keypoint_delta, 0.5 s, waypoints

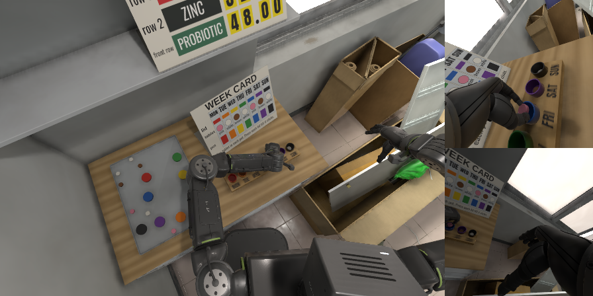R 473 638 273, 0 100 0, -6 0 100, 81, tips 13 -10 103, 18 89 104, 3 90 105, -11 90 102, -24 88 86. L 214 946 361, 0 100 0, -24 0 -97, 8, tips 14 -24 104, 13 -52 105, 6 -38 53, -9 -36 47, -18 -35 43. Base. Camera 1009, -2 92 39, 100 3 0

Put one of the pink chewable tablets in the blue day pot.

R500500500t500500500i500500500 L500502499498500496500499505t500503500i500497500m500500500r500500500l501501501 B500500500
